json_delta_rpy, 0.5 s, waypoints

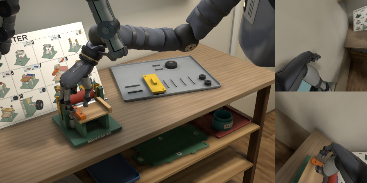R 574 -51 125, 0 0 -100, 77 64 0, 28, tips 14 25 125, 23 68 125, 7 68 126, -10 40 66, -22 40 60. L 397 464 514, 0 0 -100, -100 0 0, 96, tips 15 12 123, 21 -106 124, 4 -106 125, -13 -107 122, -28 -104 102. Base. Camera 282 738 619, 12 -87 -48, -99 -12 -4

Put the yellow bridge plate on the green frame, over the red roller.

{"right": {"position": {"x": -50.0, "y": -38.1, "z": 23.2}, "rotation": {"roll": 0.0, "pitch": -0.2, "yaw": -2.9}, "grip": 0.30, "thumb": {"thumb_x": 0.1, "thumb_y": -0.8, "thumb_z": 0.0}, "index": {"index_x": -0.1, "index_y": -0.3, "index_z": 0.0}, "middle": {"middle_x": 0.0, "middle_y": 0.1, "middle_z": 0.0}, "little": {"little_x": 0.4, "little_y": 0.2, "little_z": 0.1}}, "left": {"position": {"x": -0.1, "y": -0.2, "z": 0.1}}, "base": {"forward": -0.2, "left": 0.0, "turn_left": 0.0}}
